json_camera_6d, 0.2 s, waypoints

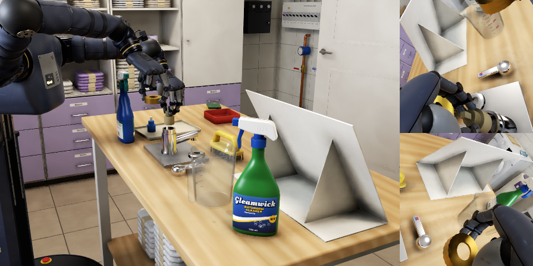R -136 -106 1221, 0 96 30, 90 13 -42, 47, tips 15 14 124, 24 76 126, 7 76 126, -10 43 56, -22 42 51. L -104 -76 1398, 0 95 30, -72 -21 66, 16, tips 15 -31 124, 24 -62 125, 6 -62 125, -10 -40 63, -21 -39 56. Base. Camera 1382, 0 -96 -30
{"right": {"position": [-0.136, -0.106, 1.221], "rotation": [0.443, -0.265, 0.856, 0.896, 0.132, -0.423], "gripper": 0.047, "thumb": [0.015, 0.014, 0.124], "index": [0.024, 0.076, 0.126], "middle": [0.007, 0.076, 0.126], "ring": [-0.010, 0.043, 0.056], "little": [-0.022, 0.042, 0.051]}, "left": {"position": [-0.104, -0.076, 1.398], "rotation": [-0.696, 0.213, -0.685, -0.718, -0.206, 0.665], "gripper": 0.016, "thumb": [0.015, -0.031, 0.124], "index": [0.024, -0.062, 0.125], "middle": [0.006, -0.062, 0.125], "ring": [-0.010, -0.040, 0.063], "little": [-0.021, -0.039, 0.056]}, "base": [0.000, 0.000, 0.000]}

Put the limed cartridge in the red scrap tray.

{"right": {"position": [-0.136, -0.106, 1.221], "rotation": [0.443, -0.264, 0.856, 0.896, 0.132, -0.423], "gripper": 0.032, "thumb": [0.016, 0.036, 0.120], "index": [0.023, 0.064, 0.123], "middle": [0.006, 0.064, 0.123], "ring": [-0.010, 0.043, 0.056], "little": [-0.022, 0.042, 0.050]}, "left": {"position": [-0.096, -0.099, 1.411], "rotation": [-0.696, 0.213, -0.686, -0.718, -0.206, 0.665], "gripper": 0.002, "thumb": [0.017, -0.051, 0.117], "index": [0.022, -0.052, 0.122], "middle": [0.005, -0.053, 0.121], "ring": [-0.010, -0.040, 0.060], "little": [-0.020, -0.039, 0.054]}, "base": [0.000, 0.000, 0.000]}
